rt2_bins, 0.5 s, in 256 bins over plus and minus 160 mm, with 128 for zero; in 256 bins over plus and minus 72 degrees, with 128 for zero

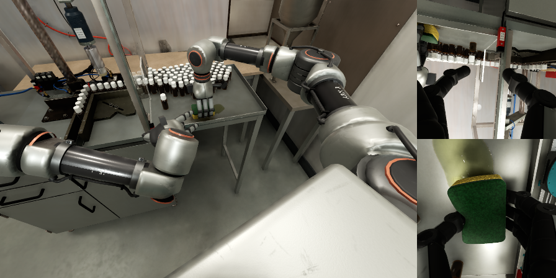R 628 -309 891, 0 0 -100, -96 28 0, 45, tips 0 -34 145, 23 28 146, 0 29 147, -23 29 146. L 521 -108 977, 84 -9 -53, 10 100 -2, 45, tips 0 32 145, 23 -103 129, 0 -31 147, -23 -99 132. Camera 117 -39 1371, 56 -33 -76, -50 -86 0

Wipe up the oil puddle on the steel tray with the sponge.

0 113 77 129 128 128 128 193 128 128 128 128 128 128 128 128 128 128 128 128 128 128 128 128 128 128 163 128 128 128 128 128 128 128 128 128 128 128 128
